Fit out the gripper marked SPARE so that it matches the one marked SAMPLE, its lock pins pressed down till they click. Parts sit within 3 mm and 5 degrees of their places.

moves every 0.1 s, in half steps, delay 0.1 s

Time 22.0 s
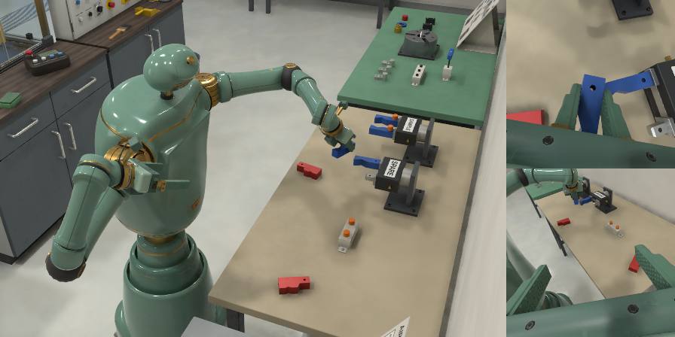C535 R450713549572543554564490423110e381755518 L580775672550580534556500417026e531734723

L510500461500552498500e491546516
L508502460500554500500
L508502460498554500500
L508504462498552498500
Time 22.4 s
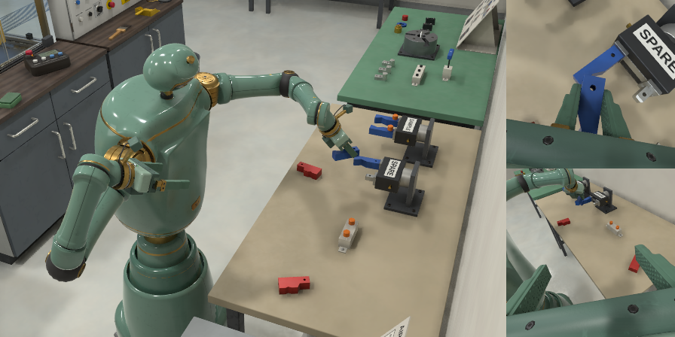C535 R450713549572543554564490423110e381755518 L582776664559580512520501402026e529741726

L506508460498554498500
L504512460500554500500
L504516460500552500500
L504516464498548500500
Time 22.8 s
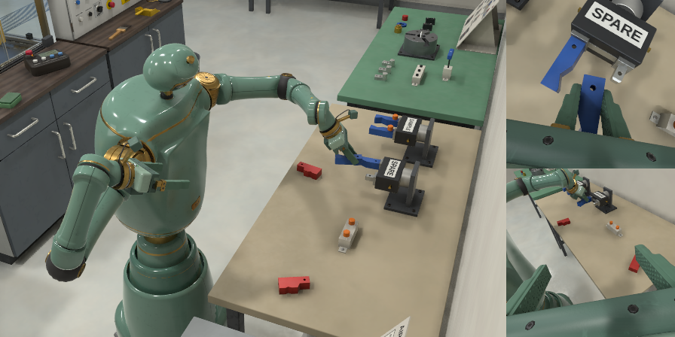C535 R450713549572543554564490423110e381755518 L583779655559580489481501402026e527745729

L503514470498540500500
L501512478498530500500
L499506488500516500500
hold
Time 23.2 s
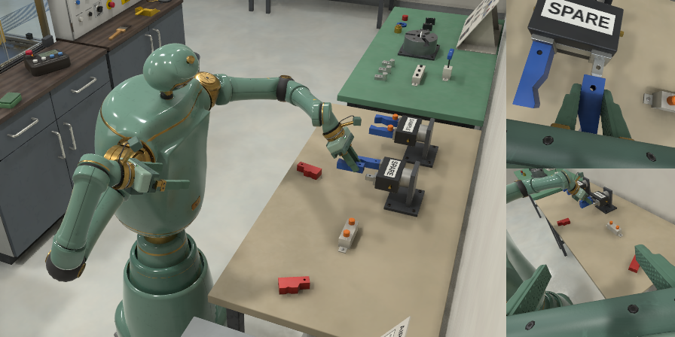C535 R450713549572543554564490423110e381755518 L584781650555580476460500409026e526747730

hold
hold
L498516498
L498530496
L500532496498500500500
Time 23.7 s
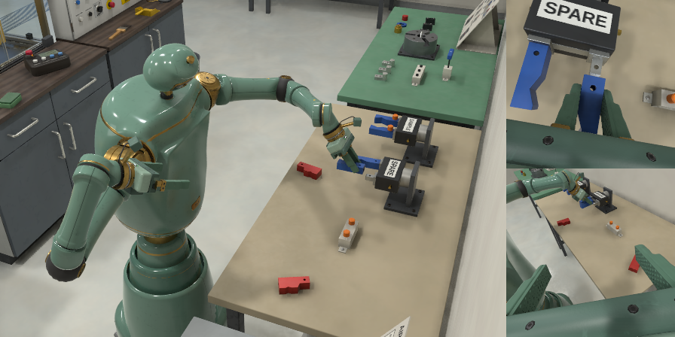C535 R450713549572543554564490423110e381755518 L584784650555580476459500409026e526749730

L500520496
L504510496
L508502496
L514498493
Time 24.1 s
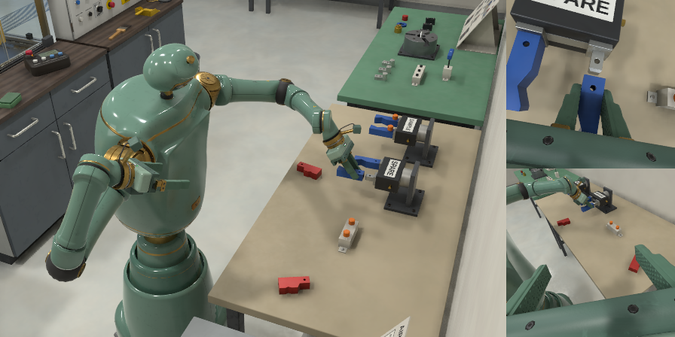C535 R450713549572543554564490423110e381755518 L584788649555580475459500409026e526750729

L518496493
L522498491
L528498489500500500500
L527498487
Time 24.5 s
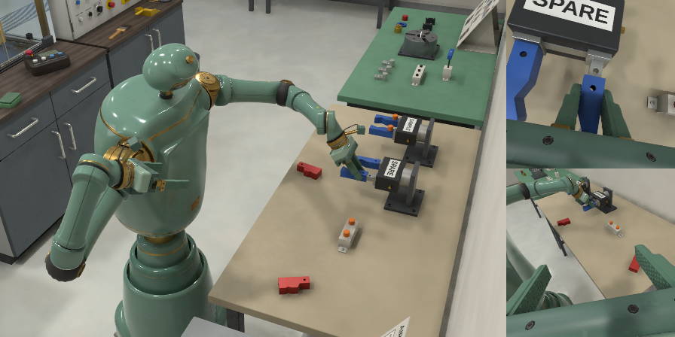C535 R450713549572543554564490423110e381755518 L589788647555580475459500409026e527750725

L522498489
L512498495
L504498498
hold
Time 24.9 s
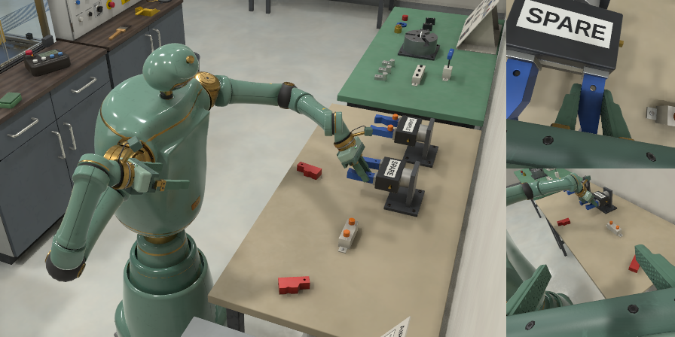C535 R450713549572543554564490423110e381755518 L592788645554580476460500409026e528750723

hold
L504498498500500498518
hold
hold
hold
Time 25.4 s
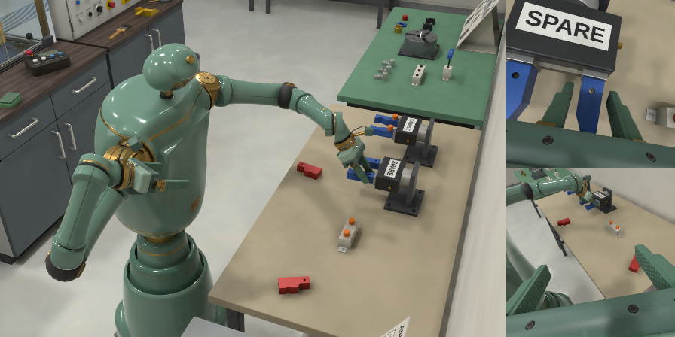C535 R450713549572543554564490423110e381755518 L593788645555580476460500408044e529750722

L494490504
L484474509
L472452501
L463436486
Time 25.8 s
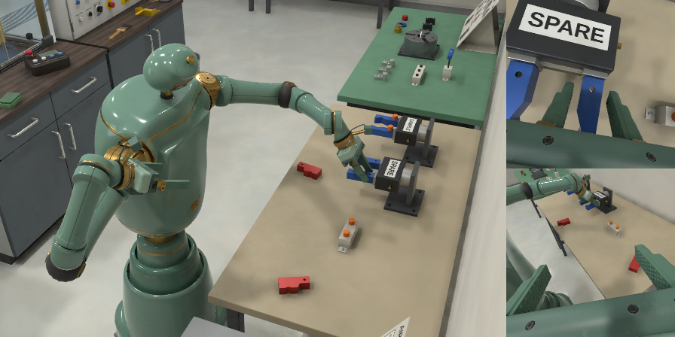C535 R450713549572543554564490423110e381755518 L591784646555580476460500408044e528748724

L458446458498502500504
L457472428498502498500
L460500410
L462520404500500496500
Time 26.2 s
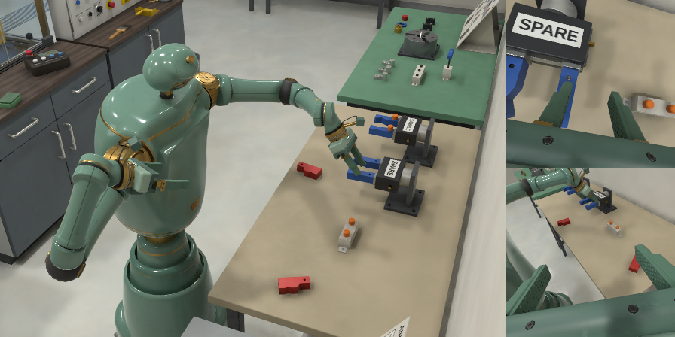C535 R450713549572543554564490423110e381755518 L582776635556579474459499409048e531746715

L462530410
L460536412498502496500
L466544417
L473554427498500498503
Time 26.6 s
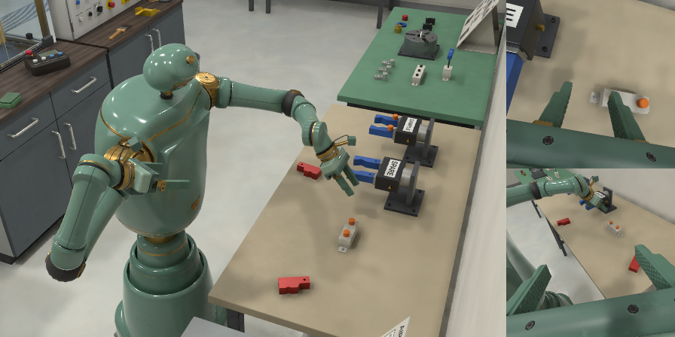C535 R450713549572543554564490423110e381755518 L574782615558577474458500409048e532751699

L486554447
L501550472500502498495
L510536490
hold
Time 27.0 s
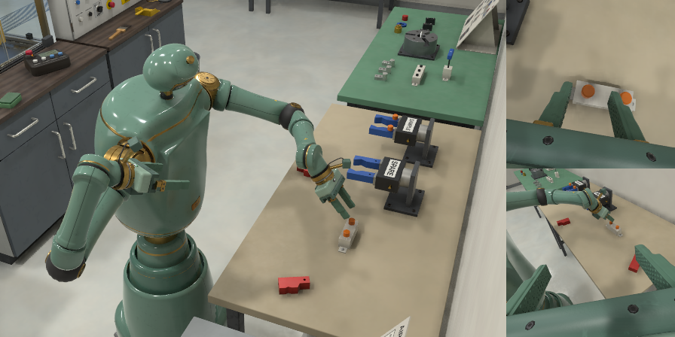C535 R450713549572543554564490423110e381755518 L572793605558577473458500409046e530756692

hold
L500498502
hold
hold
hold
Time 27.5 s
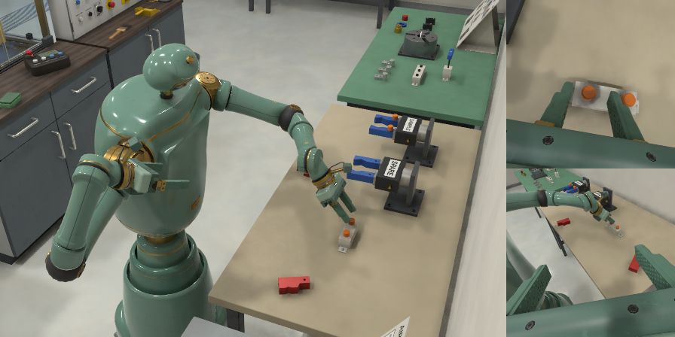C535 R450713549572543554564490423110e381755518 L573795605558577473458500409046e530756692

L504512498
L506524498500500500496
L504524498
L500514498
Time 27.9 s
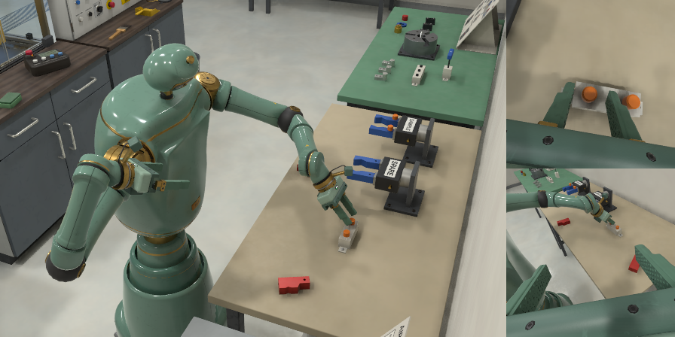C535 R450713549572543554564490423110e381755518 L574798605558577473458500409042e530758691

L500506500
hold
hold
L498498500500500500460
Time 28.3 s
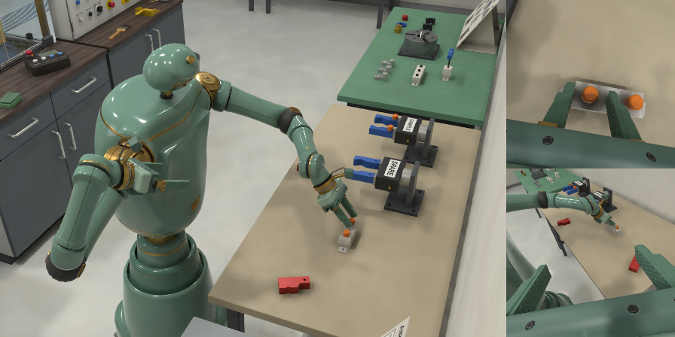C535 R450713549572543554564490423110e381755518 L574799605558577473458500409042e530758691

L498498500500500500460
L498500500500500500466
hold
L500496500
L500478500
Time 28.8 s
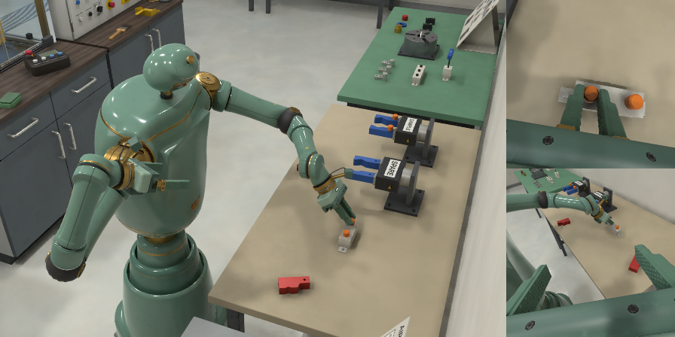C535 R450713549572543554564490423110e381755518 L574799605558577473458500409019e530758691

L500458500
L498450500
L498450500
L498470500
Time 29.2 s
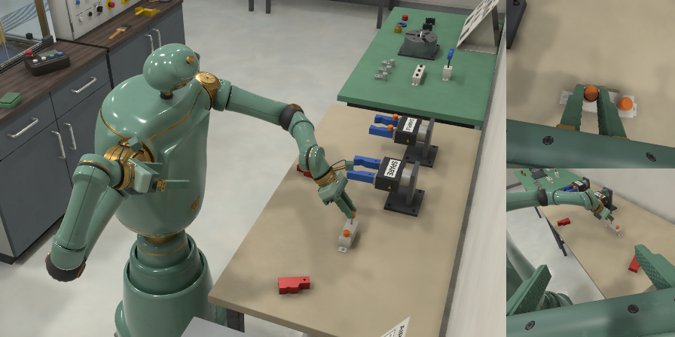C535 R450713549572543554564490423110e381755518 L574790605558577473458500409019e531754691

hold
L500498502
hold
L500498500
hold
L502494508
L507482524
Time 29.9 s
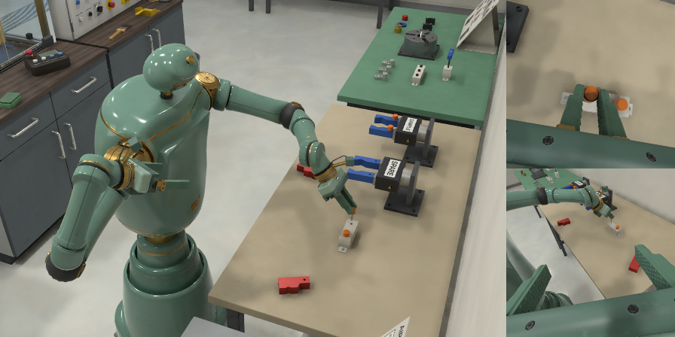C535 R450713549572543554564490423110e381755518 L574789605558577473458500409019e531753692

L512468542
L517456559
L523448571
L526444577500500500500
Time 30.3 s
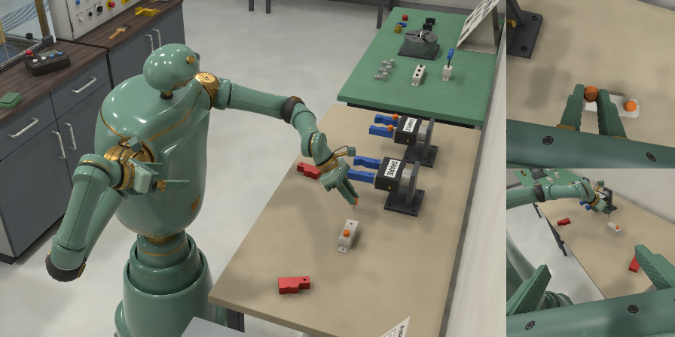C535 R450713549572543554564490423110e381755518 L576783613558577473458500409019e532750699

L526446581
L526450583
L528460587
L530470591
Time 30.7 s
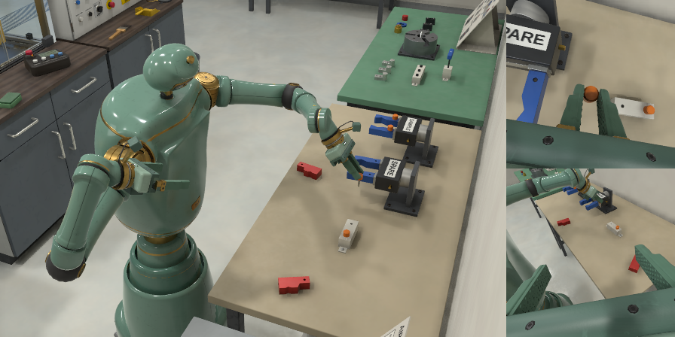C535 R450713549572543554564490423110e381755518 L583770632558576473458500409019e531744717

L530482595
L530496595
L530506593
L528512589500500498500
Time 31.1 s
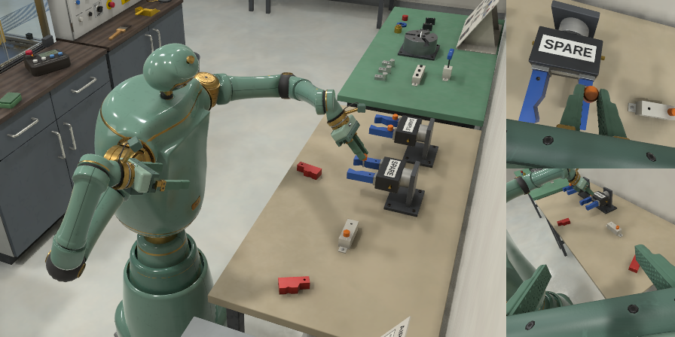C535 R450713549572543554564490423110e381755518 L588768649558577473458500409019e528743729

L524512577
L519510561
L512504538
hold
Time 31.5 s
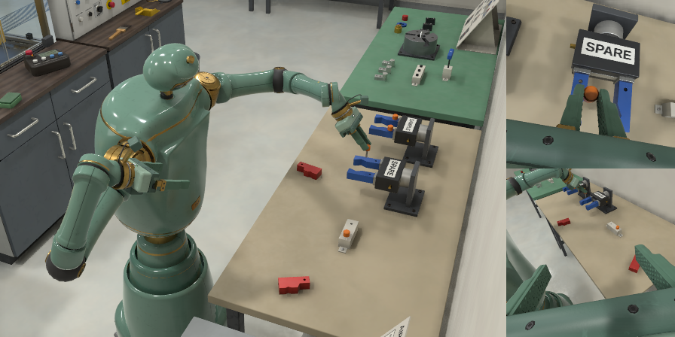C535 R450713549572543554564490423110e381755518 L594770667559576473458500409019e521743741

L500500502
hold
hold
L518504493
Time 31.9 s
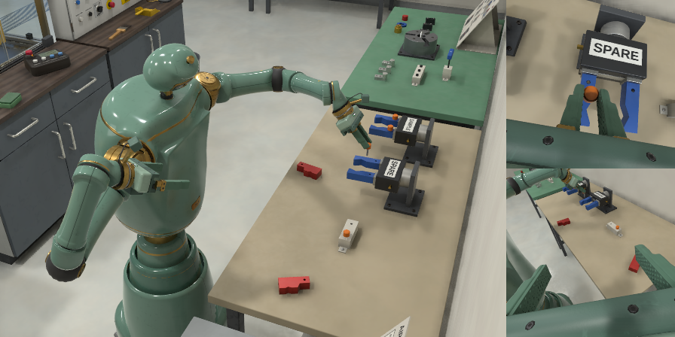C535 R450713549572543554564490423110e381755518 L594770668559576473458500409019e521743741

L535510484
L537510482
L525506487
L514504495
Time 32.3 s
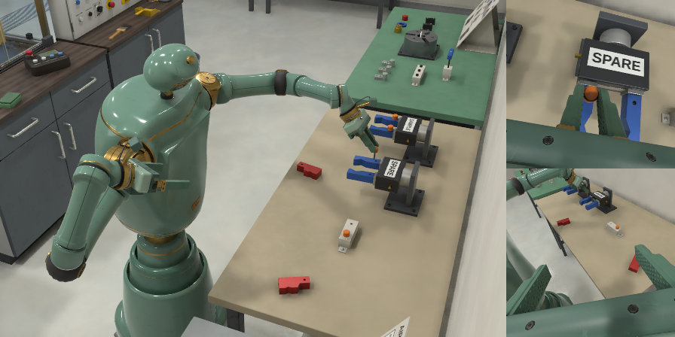C535 R450713549572543554564490423110e381755518 L601773665558577473458500409019e524745735

L504506500
L500510500
L498514500
L498516500
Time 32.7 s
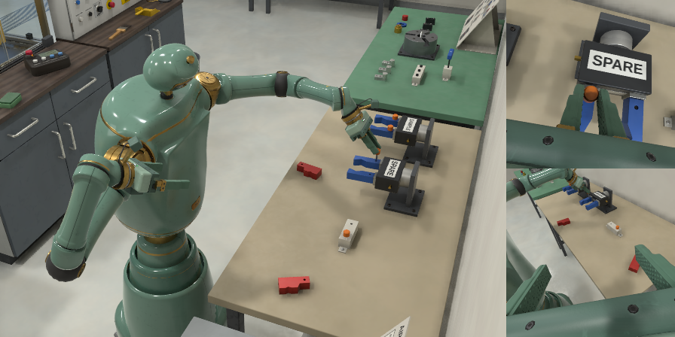C535 R450713549572543554564490423110e381755518 L602775664558576473458500409019e524746735

L500518500
L500524500
L500530500
L500536500
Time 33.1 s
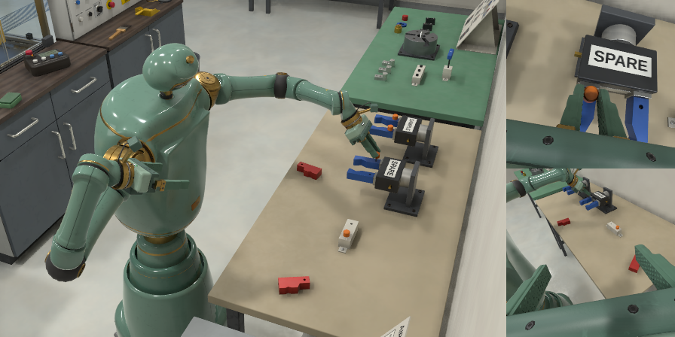C535 R450713549572543554564490423110e381755518 L602779664559576472458500409019e524747735

L500538500
L500532500
Le502498500
hold
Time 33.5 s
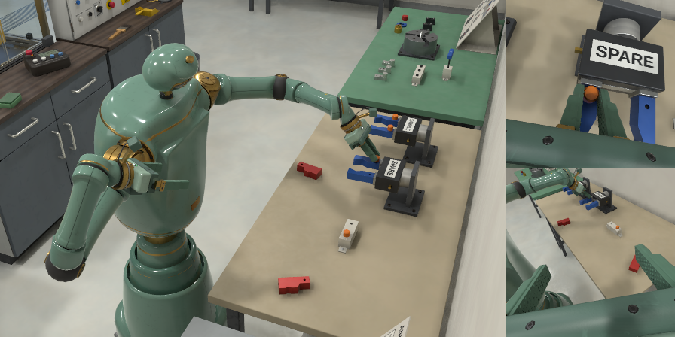C535 R449713549572543554564490423110e381755518 L602782664560575472458500409019e523749735

hold
L498510500
L498502500502500506521
hold
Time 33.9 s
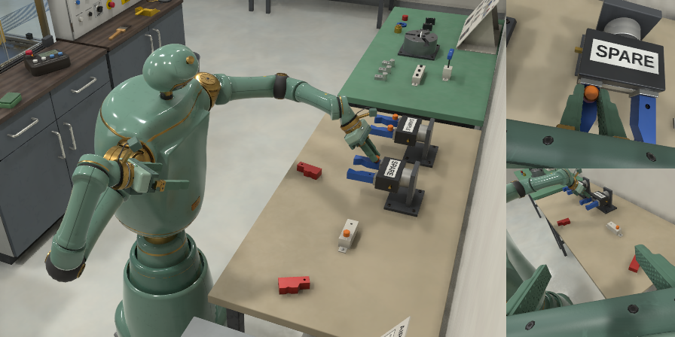C535 R450713549572543554564490423110e381755518 L602782664559576473458500409024e524747735

L500500500
hold
L498494502
L488482505
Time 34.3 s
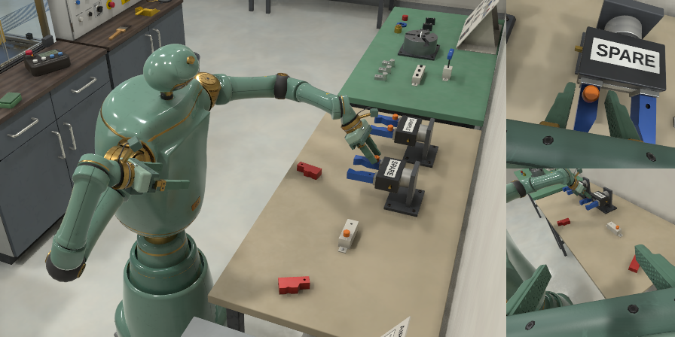C535 R450713549572543554564490423110e381755518 L602782664558577473458500409040e524747735

L478466505
L465460484500500500504
L456462458
L455478430500502500500
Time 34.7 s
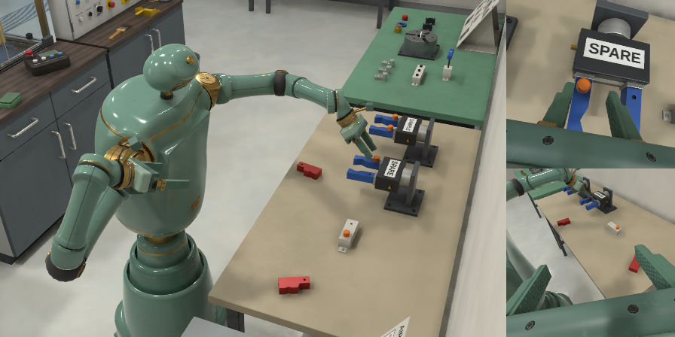C535 R450713549572543554564490423110e381755518 L595774661558577473458500409044e524745736

L456492412
L456504406500504500500
L458506406
L458510406
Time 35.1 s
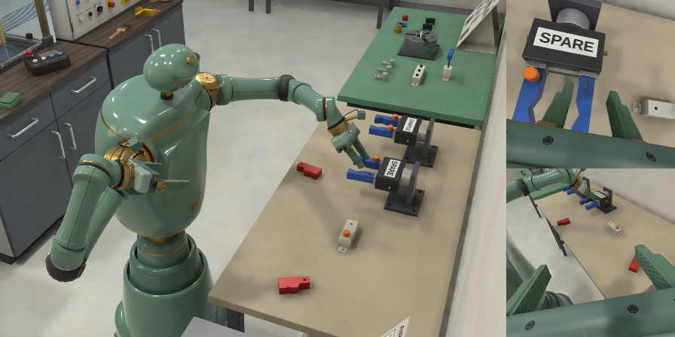C535 R450713549572543554564490423110e381755518 L586774641558576472456500410044e529746724

L458514408500502500504
L458518408500504500500
L458522410500504500497
L458526410
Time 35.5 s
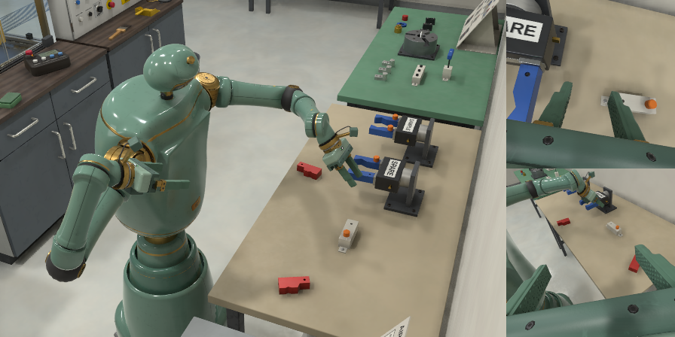C535 R450713549572543554564490423110e381755518 L578777624558576471454500411048e532748712

L460530412500502500500
L460532412
L460534416498504500500
L464540420
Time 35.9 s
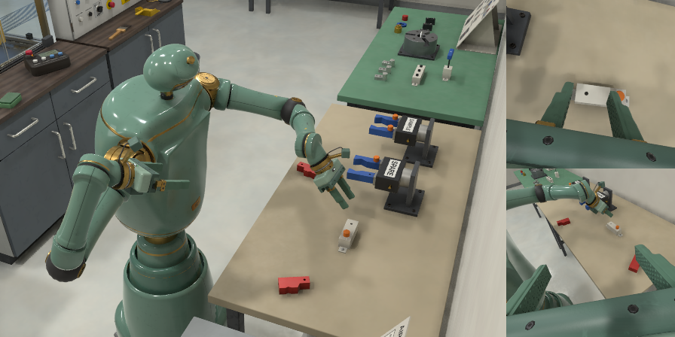C535 R450713549572543554564490423110e381755518 L569785602557576470453500412045e532752691

L475542431
L490542454500502500504
L503542480
L508524496
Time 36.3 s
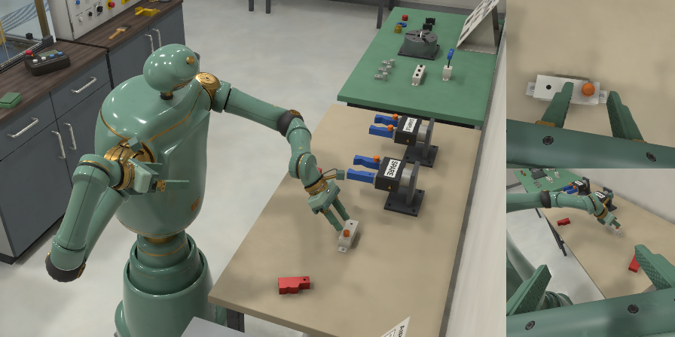C535 R450713549572543554564490423110e381755518 L566793592557577469452501412049e529755682

L504508500498500500497
hold
hold
L500498502
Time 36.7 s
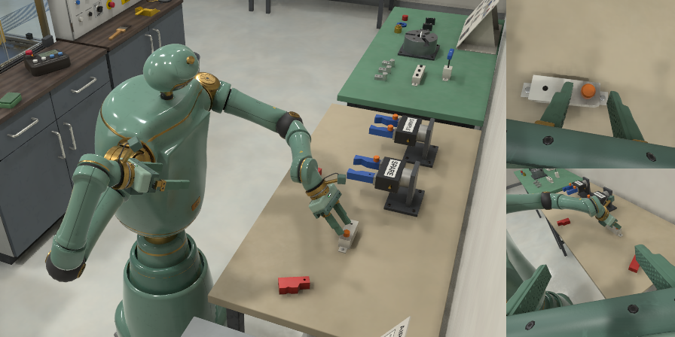C535 R450713549572543554564490423110e381755518 L566795591557576469452500412046e529757681

hold
hold
hold
L506510498
L510522496500500500496
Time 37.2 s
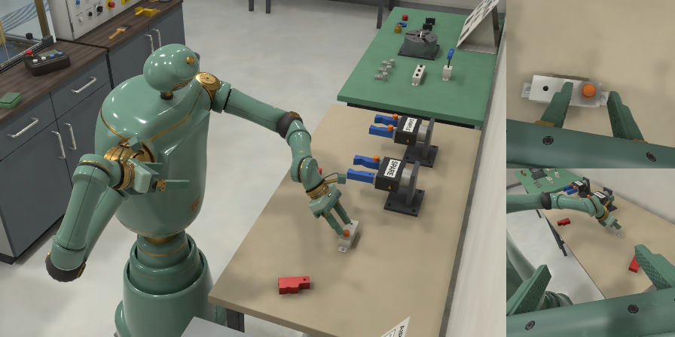C535 R450713549572543554564490423110e381755518 L567795591557576469452500412046e529757681

L508522496
L502512498
L500504500
hold
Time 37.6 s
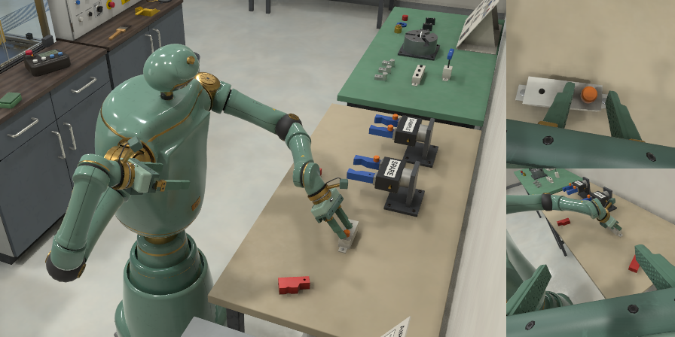C535 R450713549572543554564490423110e381755518 L568799591556576469452500412042e528758680

hold
L498500502500500500460
L498500502500500500460
L500498500500500500470
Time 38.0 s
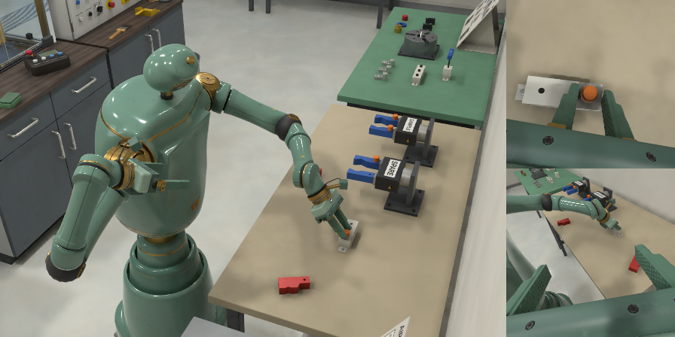C535 R450713549572543554564490423110e381755518 L568799591557576469452500412019e528758680

L500498500
L500494500
L498478500
L498458500
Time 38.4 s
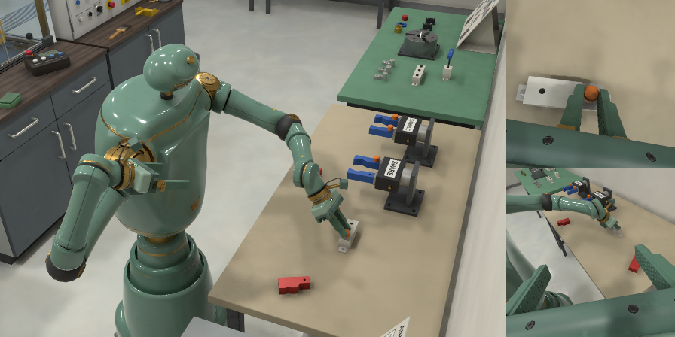C535 R450713549572543554564490423110e381755518 L568798591557576469452500412019e528758680

L498450500
L500452500
L500468500
hold
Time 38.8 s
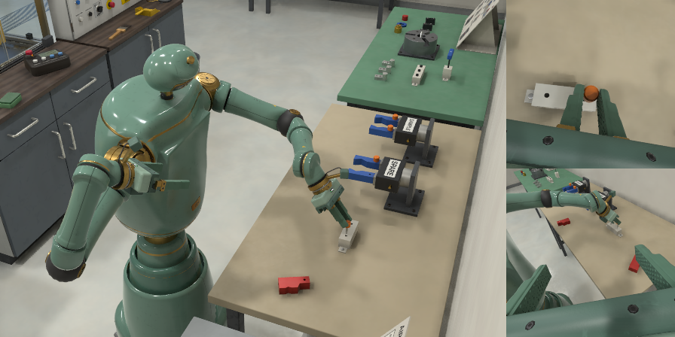C535 R450713549572543554564490423110e381755518 L568789591556576469452500412019e529753680

hold
hold
L505490518
L512478538
L519466561
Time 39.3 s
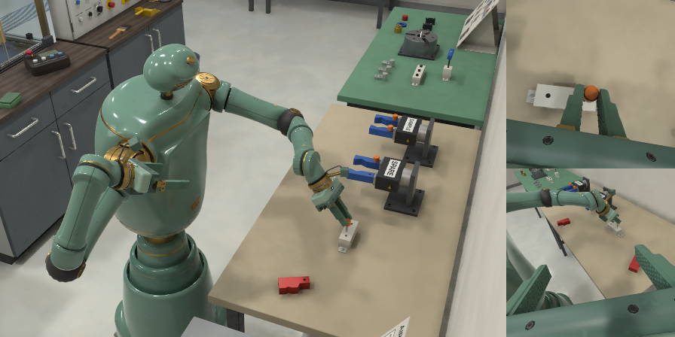C535 R450713549572543554564490423110e381755518 L568788592557576469452500412019e530753681

L523458575
L526456585500500500500
L526456591
L528462593
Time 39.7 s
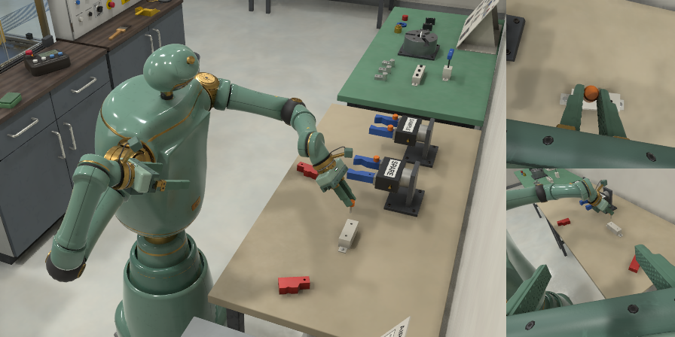C535 R450713549572543554564490423110e381755518 L573780607557576468452500412019e533750695

L530466595
L530474597
L530482597
L528490595
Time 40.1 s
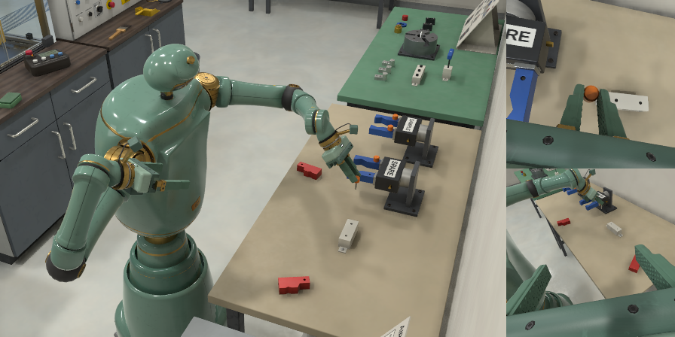C535 R450713549572543554564490423110e381755518 L580772629557576468452500412019e531746718

L528492589
L521496573
L516496553500500498500
L509498528
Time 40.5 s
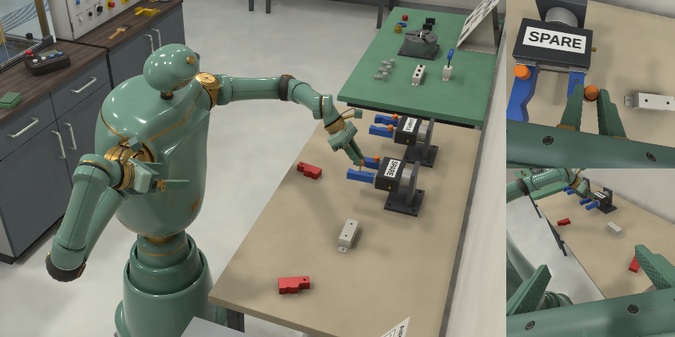C535 R450713549572543554564490423110e381755518 L585771647556576468452500412019e527745730

L502498510
hold
hold
L518502489
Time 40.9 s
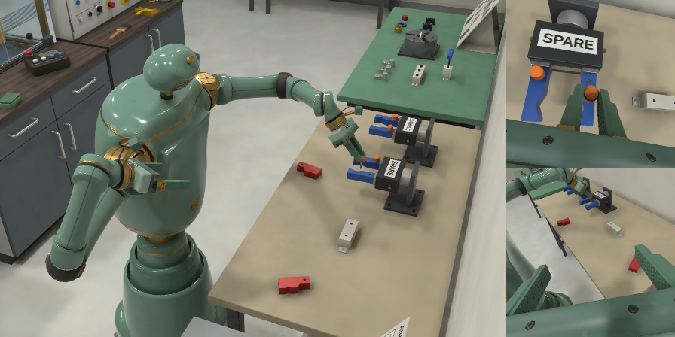C535 R450713549572543554564490423110e381755518 L586771649557576469452500412019e526745731

L535506480
L535506480
L525504487
L512504493
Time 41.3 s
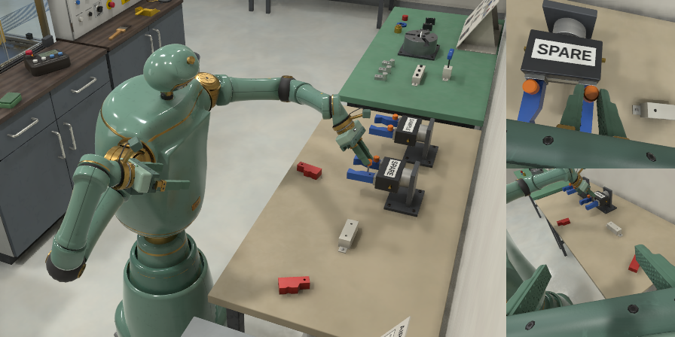C535 R450713549572543554564490423110e381755518 L592772646557576469452500412019e528746727

L504508498
L500512500
L500514502
L498516502
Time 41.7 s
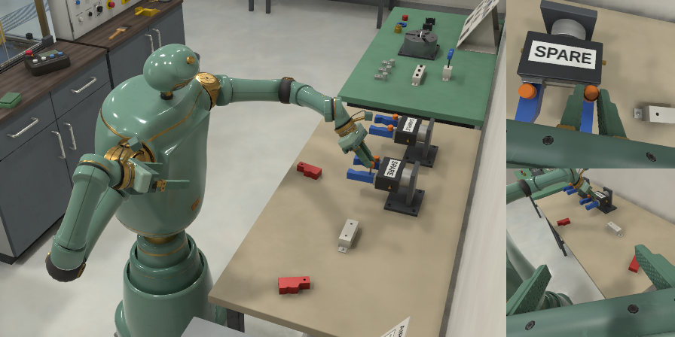C535 R450713549572543554564490423110e381755518 L593775645557576469452500412019e528747725

L500518500
L500522500
L500528500
L498530500500500500500
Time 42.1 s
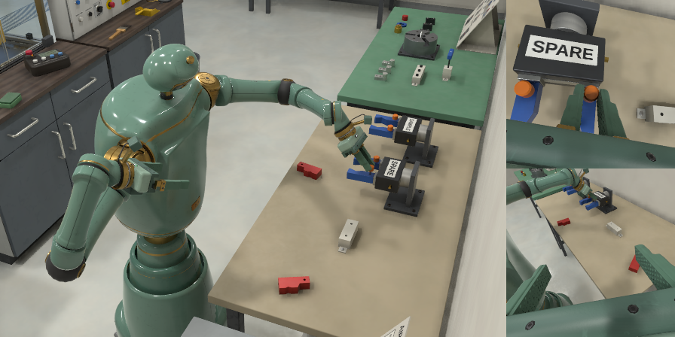C535 R450713549572543554564490423110e381755518 L593779645558575468452500412018e528749726

L498526500
L500522500
hold
hold
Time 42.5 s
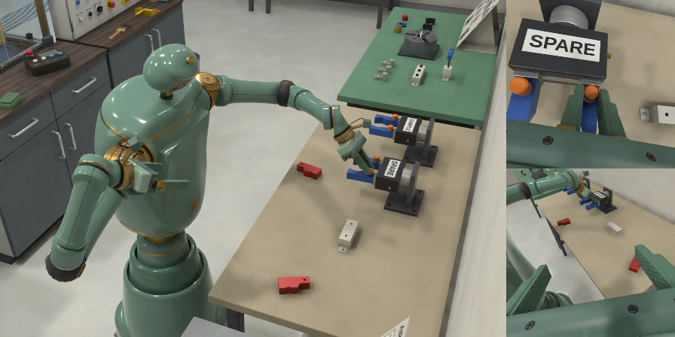C535 R450713549572543554564490423110e381755518 L593781645558575468452500412018e527750726

hold
L498512500
L498516500
hold
hold
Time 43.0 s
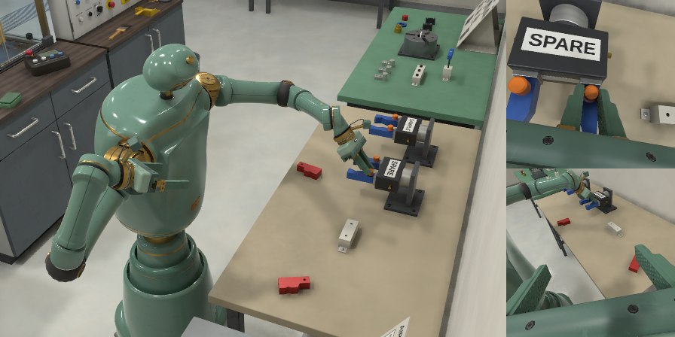C535 R450713549572543554564490423110e381755518 L593782645558575468452500412018e527750726

hold
L500506500
L500502500500500504522
L498500500
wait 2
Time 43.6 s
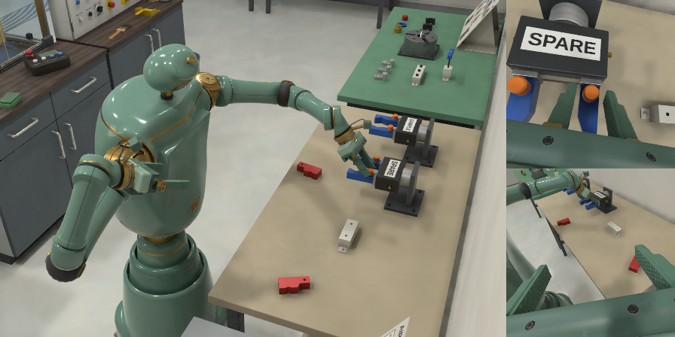C535 R450713549572543554564490423110e381755518 L593782645557576468452500412040e527750726

L498496502
L490482506
L480464511500500500505
L461446520
